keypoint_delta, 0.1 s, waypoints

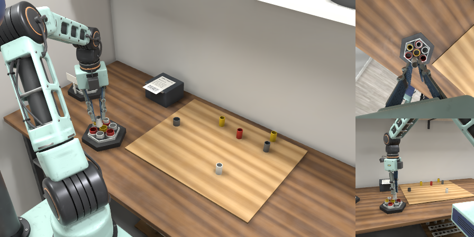R -265 783 1062, 1 100 0, 95 -1 30, 20. Base. Camera 907, 1 60 80, 100 -1 0

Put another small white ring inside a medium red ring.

R479509510502500500492500500 B500500500
